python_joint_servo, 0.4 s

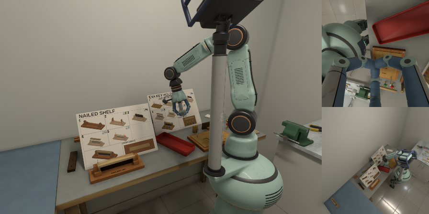R joints -33 3 119 -2 71 65, 247 162 234, -27 -16 -95, 84 -52 -15, 0, tips 0 -6 131, 6 2 132, -5 3 131. Torso joints 306. Base. Camera -524 682 634, 84 -41 -35, -44 -90 0
arm.servo_j([-0.582, 0.048, 2.085, -0.043, 1.244, 1.142])
arm.gripper.move(0.000)
arm.move_thumb(0.000, -0.006, 0.131)
arm.move_index(0.006, 0.002, 0.132)
arm.move_middle(-0.005, 0.003, 0.131)
torso.move(0.306)
base.move(0.000, 0.000, 0.000)

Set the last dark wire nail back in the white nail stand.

arm.servo_j([-0.901, 0.176, 1.931, -0.048, 1.260, 1.196])
arm.gripper.move(0.002)
arm.move_thumb(0.000, 0.004, 0.123)
arm.move_index(-0.011, -0.006, 0.116)
arm.move_middle(0.011, -0.006, 0.116)
